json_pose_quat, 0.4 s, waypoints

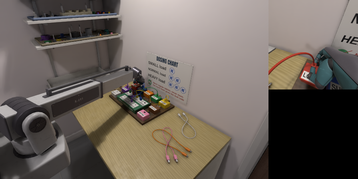R 905 288 65, -3 54 -84, 99 -12 -11, 0, tips 18 37 104, 19 59 103, 7 33 70, -8 29 64, -17 31 57. Base. Camera 45 -591 693, 60 63 -49, 72 -70 -3
{"arm": {"position": [0.905, 0.288, 0.065], "rotation": [0.226, -0.729, -0.623, -0.173], "gripper": 0.000, "thumb": [0.018, 0.037, 0.104], "index": [0.019, 0.059, 0.103], "middle": [0.007, 0.033, 0.070], "ring": [-0.008, 0.029, 0.064], "little": [-0.017, 0.031, 0.057]}, "base": [0.000, 0.000, 0.000]}

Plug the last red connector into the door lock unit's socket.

{"arm": {"position": [0.904, 0.287, 0.051], "rotation": [0.227, -0.727, -0.626, -0.168], "thumb": [0.023, 0.067, 0.075], "index": [0.026, 0.030, 0.078], "ring": [-0.009, 0.029, 0.063]}}
